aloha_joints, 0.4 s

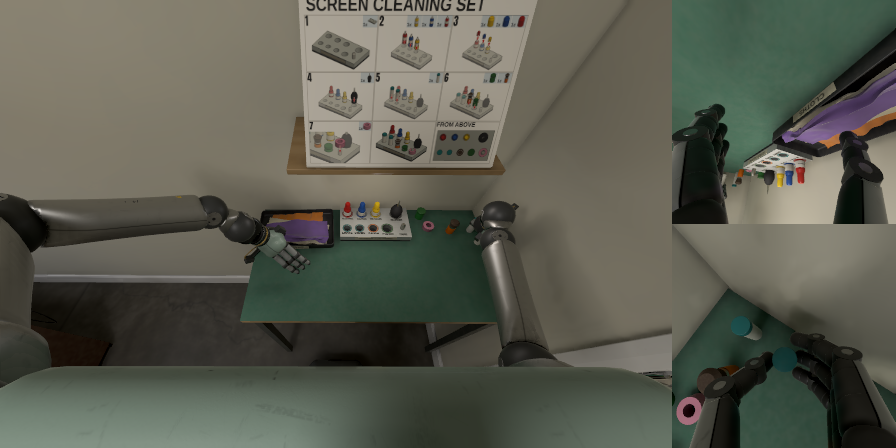R joints 10 20 6 85 11 -75 126, 583 -522 84, 30 -40 -86, -80 -60 0, 21, tips 0 -19 145, 23 16 146, 0 19 147, -23 16 146. L joints 76 49 -112 104 -33 -11 -13, 517 149 94, 23 -39 -89, 85 52 -1, 126, tips 0 75 145, 23 -74 147, 0 -74 147, -23 -74 147. Torso joints 867. Base. Head 0 54. Camera 128 0 784, 58 0 -81, 0 -100 0
[1.333, 0.855, -1.957, 1.809, -0.568, -0.193, -0.227, 1.00, 0.000, 0.075, 0.145, 0.023, -0.074, 0.147, 0.000, -0.074, 0.147, -0.023, -0.074, 0.147, 0.173, 0.356, 0.099, 1.479, 0.185, -1.315, 2.204, 0.16, 0.000, -0.019, 0.145, 0.023, 0.016, 0.146, 0.000, 0.019, 0.147, -0.023, 0.016, 0.146, 0.867, 0.000, 0.000, 0.000, 0.001, 0.948]

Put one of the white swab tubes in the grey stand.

[1.333, 0.855, -1.957, 1.809, -0.568, -0.193, -0.227, 1.00, 0.000, 0.075, 0.145, 0.023, -0.074, 0.147, 0.000, -0.073, 0.147, -0.023, -0.074, 0.147, 0.099, 0.316, 0.086, 1.667, 0.145, -1.378, 2.127, 0.14, 0.000, -0.019, 0.144, 0.023, 0.017, 0.147, 0.000, 0.016, 0.146, -0.023, 0.017, 0.147, 0.867, 0.000, 0.000, 0.000, 0.001, 0.948]
